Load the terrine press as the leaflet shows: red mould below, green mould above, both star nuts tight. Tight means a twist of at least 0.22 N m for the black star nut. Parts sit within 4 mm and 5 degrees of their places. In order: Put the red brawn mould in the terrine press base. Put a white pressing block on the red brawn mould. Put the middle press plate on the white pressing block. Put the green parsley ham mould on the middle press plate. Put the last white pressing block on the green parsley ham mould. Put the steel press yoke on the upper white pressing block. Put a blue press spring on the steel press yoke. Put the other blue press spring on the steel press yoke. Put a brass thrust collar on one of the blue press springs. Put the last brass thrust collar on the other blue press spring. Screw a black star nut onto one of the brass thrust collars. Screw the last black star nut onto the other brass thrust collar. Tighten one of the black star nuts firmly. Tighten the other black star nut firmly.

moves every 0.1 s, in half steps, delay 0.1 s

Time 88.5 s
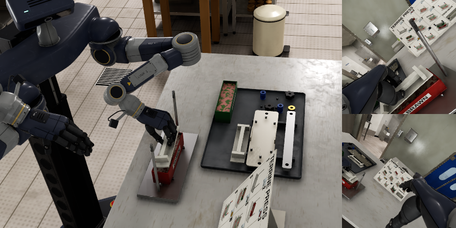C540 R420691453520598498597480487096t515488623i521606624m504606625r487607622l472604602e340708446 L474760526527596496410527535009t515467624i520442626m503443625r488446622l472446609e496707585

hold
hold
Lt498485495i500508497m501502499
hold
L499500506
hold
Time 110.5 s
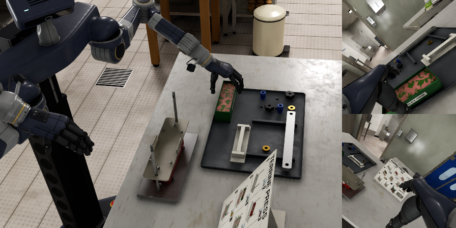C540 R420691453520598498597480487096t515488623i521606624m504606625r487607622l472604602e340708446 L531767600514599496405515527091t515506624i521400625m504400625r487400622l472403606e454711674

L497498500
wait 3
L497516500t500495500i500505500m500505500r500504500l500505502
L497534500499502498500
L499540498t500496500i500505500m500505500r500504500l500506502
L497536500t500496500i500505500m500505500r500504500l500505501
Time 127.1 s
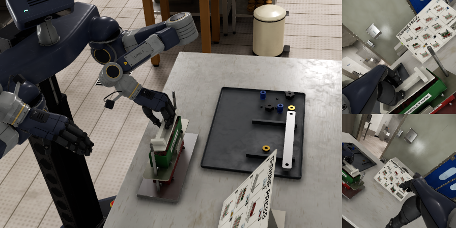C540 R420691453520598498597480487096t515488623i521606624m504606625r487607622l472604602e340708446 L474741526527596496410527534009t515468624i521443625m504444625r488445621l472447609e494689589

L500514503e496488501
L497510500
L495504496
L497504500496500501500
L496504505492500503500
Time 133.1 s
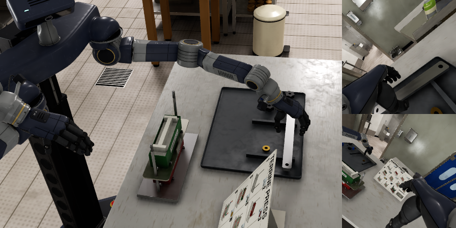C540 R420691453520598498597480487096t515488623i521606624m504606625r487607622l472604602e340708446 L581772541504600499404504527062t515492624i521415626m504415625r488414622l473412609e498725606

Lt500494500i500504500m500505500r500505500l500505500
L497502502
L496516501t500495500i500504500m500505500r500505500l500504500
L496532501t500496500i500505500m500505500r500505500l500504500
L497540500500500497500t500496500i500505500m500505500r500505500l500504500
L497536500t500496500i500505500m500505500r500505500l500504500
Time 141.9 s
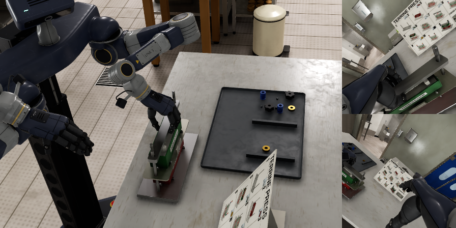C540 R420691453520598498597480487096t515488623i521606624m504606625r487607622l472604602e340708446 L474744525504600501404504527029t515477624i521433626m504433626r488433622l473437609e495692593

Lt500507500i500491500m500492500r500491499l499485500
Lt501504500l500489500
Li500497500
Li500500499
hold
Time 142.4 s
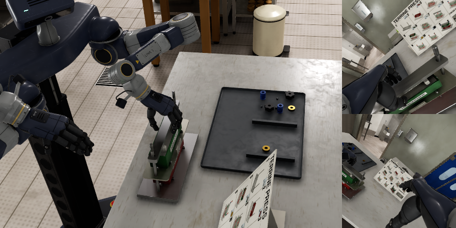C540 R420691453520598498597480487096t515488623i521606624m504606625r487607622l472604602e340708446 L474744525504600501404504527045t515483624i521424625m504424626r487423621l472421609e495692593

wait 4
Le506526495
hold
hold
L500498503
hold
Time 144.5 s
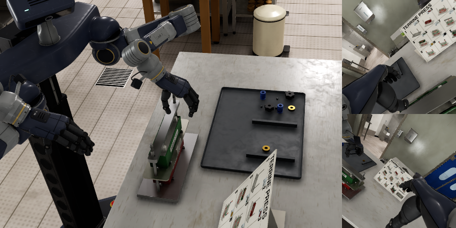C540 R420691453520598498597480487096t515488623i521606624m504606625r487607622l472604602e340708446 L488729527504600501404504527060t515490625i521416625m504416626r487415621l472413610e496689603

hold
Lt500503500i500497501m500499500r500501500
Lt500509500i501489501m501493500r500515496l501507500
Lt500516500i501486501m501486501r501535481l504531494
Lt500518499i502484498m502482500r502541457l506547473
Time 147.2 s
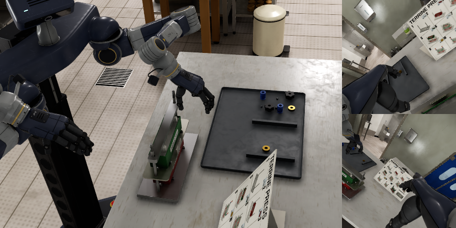C540 R420691453520598498597480487096t515488623i521606624m504606625r487607622l472604602e340708446 L501734537504600501404504527074t515496625i523408626m506406625r490460566l479461560e497697618

L578530566500504500500t500494500i500509500m500510500e480544583
L575532568500506500500t500495500i500503500e477556575
L573534572500506500500t500497500m500502499e472556572
L570536575500506500500t500488499i500505499m500506499r500499498l500500498e466544571
L566538576500508500500t500498500i500502500m500502500r501500500l500501500e461540568
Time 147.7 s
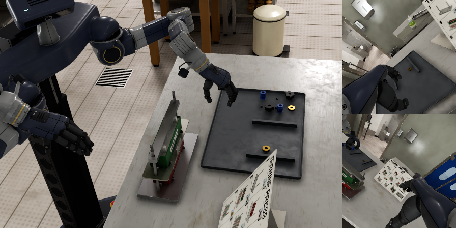C540 R420691453520598498597480487096t515488623i521606624m504606625r487607622l472604602e340708446 L523743555503600501405503532054t515488624i524418626m506420625r490460566l479461560e491710640

L564540577498510501500t500501500m500499500r500500501e459540559
L562542578498510501500i500498500l500500501e461542548
L562542578500510500500m500498500e467534536
L561540577500510500500e471532527
L561540577500510500500e474530522
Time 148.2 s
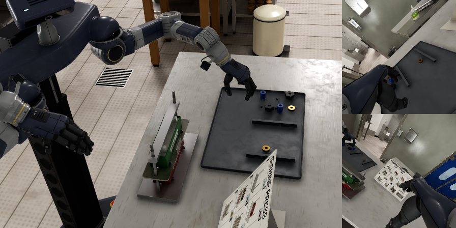C540 R420691453520598498597480487096t515488623i521606624m504606625r487607622l472604602e340708446 L542754576502600500408502540051t515486624i524420625m506420625r490460566l478461560e480720655

L561540577500510500500e481524515
L562540578500510500500
L562540578500510500500
L560540575501510502500
L547532562501508502500
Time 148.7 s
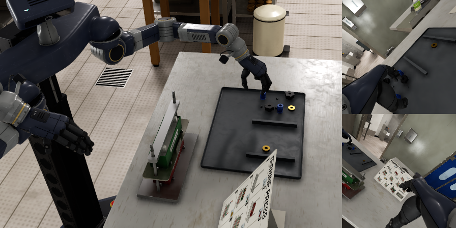C540 R420691453520598498597480487096t515488623i521606624m504606625r487607622l472604602e340708446 L559766598501600500413501549052t515486624i524419625m506420625r490460566l478461560e475728658

L535524546500506500500e507506490
L519512525
L506502511
hold
hold
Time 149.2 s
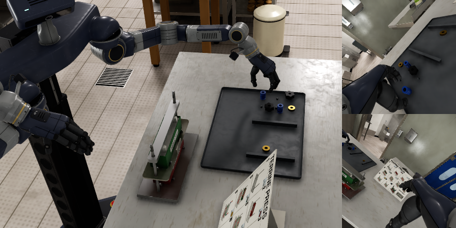C540 R420691453520598498597480487096t515488623i521606624m504606625r487607622l472604602e340708446 L568772608500600500415500553052t515486624i524419625m506420625r490460566l478461560e477730656

hold
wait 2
L499498498
hold
hold
L497498500
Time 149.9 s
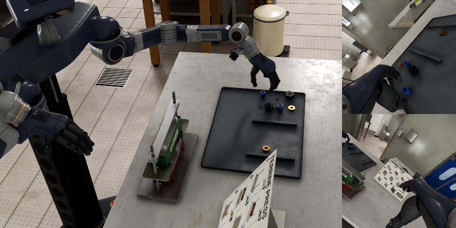C540 R420691453520598498597480487096t515488623i521606624m504606625r487607622l472604602e340708446 L568772608500600500415500553052t515486624i524419625m506420625r490460566l478461560e477730656

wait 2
Lt500495500i500505500m500505500
L498502501
L498516501t500495500i500505500m500505500
L500532503t500496500i500505500m500504500
L501540502t500496500i500505500m500504500
L501538502i500505500m500504500
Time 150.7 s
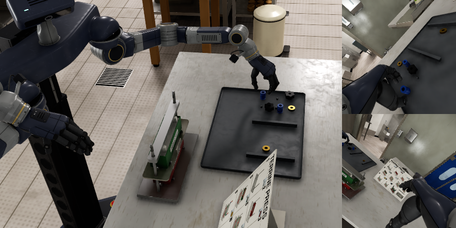C540 R420691453520598498597480487096t515488623i521606624m504606625r487607622l472604602e340708446 L568775608500600500415500553040t515481624i524426625m506426625r490460566l478461560e477732655

L500522503t500496500i500505500m500504500
L498506501499502498500t500496500i500505500m500504500
Lt500496500i500505500m500504500
Lt500496500i500505500m500504500
Lt500496500i500505500m500504500
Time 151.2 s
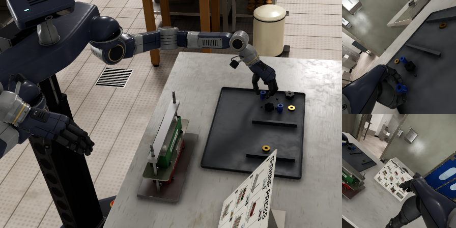C540 R420691453520598498597480487096t515488623i521606624m504606625r487607622l472604602e340708446 L569781608500600500416501554027t515475624i524434625m506433625r490460566l478461560e476735654

Lt500496500i500505500m500504500
Lt500496500i500506500m500504500
Lt500495500i500502500m500504500
Lt500501500i500500499m500504500
Lm500504500
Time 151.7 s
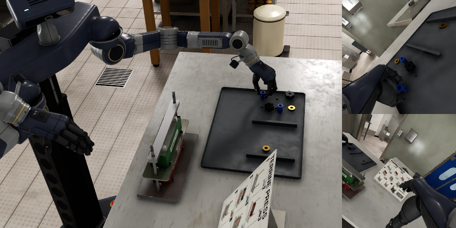C540 R420691453520598498597480487096t515488623i521606624m504606625r487607622l472604602e340708446 L569781608500600499416501553017t515471625i524440626m506439625r490460566l478461560e476735654

Lm500505500
Lm500505500
Lt500495499m500500499
Lt500490498i499503500m500501499r500500498l501500498
Lr500500497l501500497
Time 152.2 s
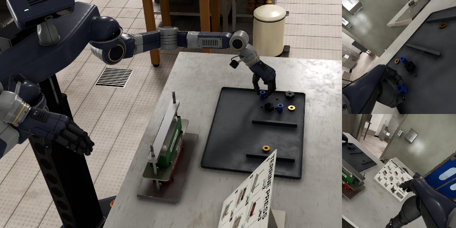C540 R420691453520598498597480487096t515488623i521606624m504606625r487607622l472604602e340708446 L569781608500600500416501553016t515473625i524439625m506443626r490460566l478461560e476735654

Li499503499m500503498r500500497
Lt501491498i499505498m500505498r500500497l501500497
Lr500500497
Lr500500497l500500498
Lr500500497l500500498
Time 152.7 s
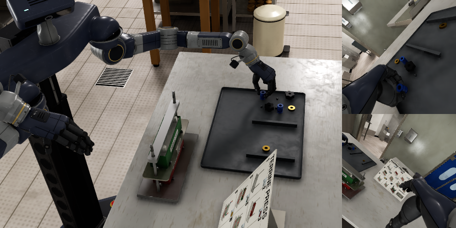C540 R420691453520598498597480487096t515488623i521606624m504606625r487607622l472604602e340708446 L569781608500600500416501553014t515470624i523440625m506443625r490460562l479461556e476735654

Ll500499498
Lr500499497l500499498
hold
L497494500
L497472500r500499499l500499499
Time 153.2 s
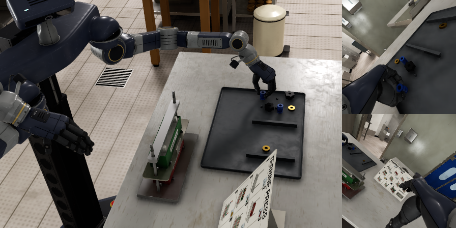C540 R420691453520598498597480487096t515488623i521606624m504606625r487607622l472604602e340708446 L569781608500600500416501553014t515470624i523440625m506443625r490459557l478460552e476735654

L494448499e506470508
L478434481e501464514
L458432459r500499499l500499499e497468515
L445442441e496478511
L436456433t501489497m499505497r499498499e498484507
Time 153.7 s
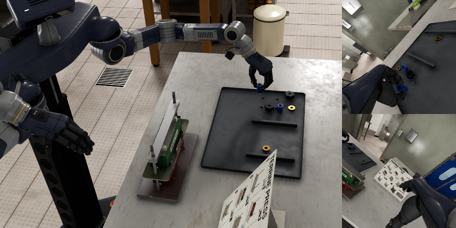C540 R420690453520598498597480487096t515488623i521606624m504606625r487607622l472604602e340708446 L563766602501600500416501554014t515470624i523440625m506443625r490458556l478458551e476729657

L434462430t501487496i499506498e501482504
L434464430t501486496m500506497e506478501
L434462430e512478493
L434462430e517476487
L435462429i499507498e521470484
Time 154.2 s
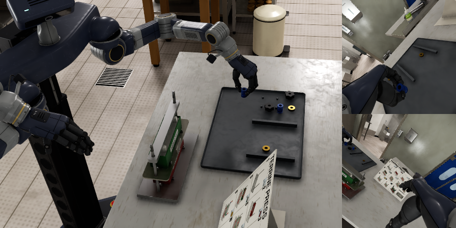C540 R420691453520598498597480487096t515488623i521606624m504606625r487607622l472604602e340708446 L545756582501600500415501553013t515469624i523440625m507443625r490457556l478458551e476723658

L434462430
L434462430
L435462431
L434462430e534462459
L434462430e535460450
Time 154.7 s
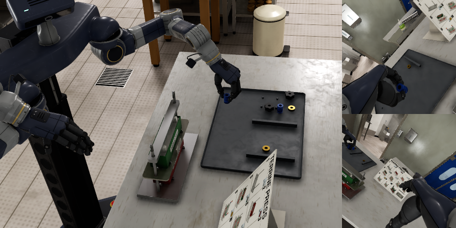C540 R420691453520598498597480487096t515488623i521606624m504606625r487607622l472604602e340708446 L527746562501600500415501553013t515469624i524440625m507443625r490457556l478458551e483716652

L434462430e535458443
L435462431e533456437
L435462431e531458431
L434462430e529462423
L434462430e524460419
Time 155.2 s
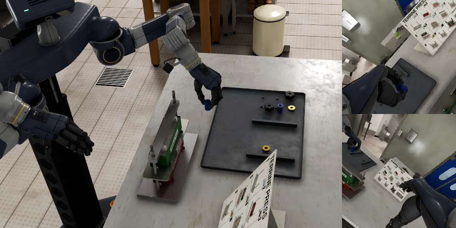C540 R420691453520598498597480487096t515488623i521606624m504606625r487607622l472604602e340708446 L509735543501600500415501553013t515469624i524440625m507443625r490457556l478458551e492704636

L435462431e517456417
L435462431e510458411
L433464433t500489497i499506498m499505498e503460409
L433464433t500491497i499505498m499504498e497462407
L435466431t500491498e490466404
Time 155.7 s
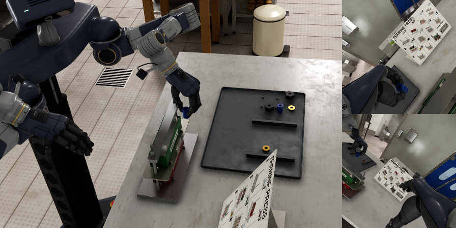C540 R420691453520598498597480487096t515488623i521606624m504606625r487607622l472604602e340708446 L491725523501600500416501553013t515469624i524440625m506443625r490457556l478458551e496692612

L434474430t501490497e483470405
L431484429t501491498
L430492428e478506396
L434500430e473514399
L443506443
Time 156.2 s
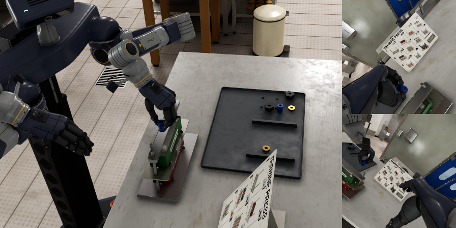C540 R420691453520598498597480487096t515488623i521606624m504606625r487607622l472604602e340708446 L473721502500600500416500554014t515470624i523440625m506443625r490457556l478458551e492686585

L458506459
L477504480
L492502496
hold
hold
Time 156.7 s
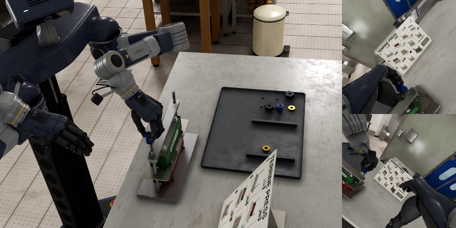C540 R420691453520598498597480487096t515488623i521606624m504606625r487607622l472604602e340708446 L465722493500600500415500553014t515470624i523440625m506443625r490457556l478458551e486687571

hold
hold
hold
hold
L500498507
hold
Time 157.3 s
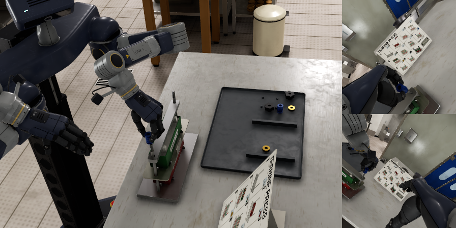C540 R420691453520598498597480487096t515488623i521606624m504606625r487607622l472604602e340708446 L465722493500600500416500554014t515470624i523440625m506443625r490457556l478458551e486687571

hold
hold
L501508502
L501518502498500501500
L501520502m500503499
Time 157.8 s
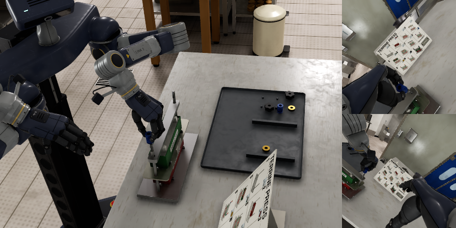C540 R420691453520598498597480487096t515488623i521606624m504606625r487607622l472604602e340708446 L466723494500600500416500554014t515470624i523440625m506443625r490457556l478458551e487688572

L500516503
L498510504
hold
hold
hold
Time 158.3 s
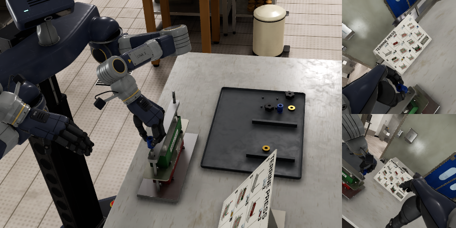C540 R420691453520598498597480487096t515488623i521606624m504606625r487607622l472604602e340708446 L466727494500600499416500554014t515470624i523440625m506443625r490457556l478458551e488690572

L500516503
L500532503e506514501
L500538503e505510504
L498534504e504516499
L499528506e504516499
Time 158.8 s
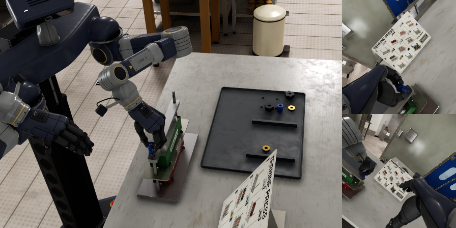C540 R420691453520598498597480487096t515488623i521606624m504606625r487607622l472604602e340708446 L466734493500600499416500554014t515470624i523440625m506443625r490457556l478458551e489692572

L500520503
L500510503
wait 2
Lt500495499i500502499m500502499
Lt500501500i500501500m500501500
Lt500502500i500499500m500498500
L500494503t500503500i500497500m500497500
L498472504t500503500i500496500m500496500
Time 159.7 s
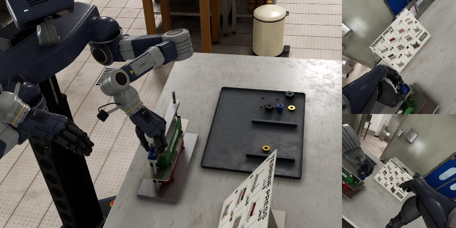C540 R420691453520598498597480487096t515488623i521606624m504606625r487607622l472604602e340708446 L466737494500600499416500554016t515472624i524439625m506442625r490457556l478458551e489695572

L503448508t500507500i500492500m500489500r500501502l500501501
L524440525500492500500t500514500i500484500m500482500r501504504l501502505
L548446544500484500500m500483500r500501505l500501503e510470543
L568466559500478500500t500507500i500491500r500501503l501501505
L578488566500474500500r500499504l500500503
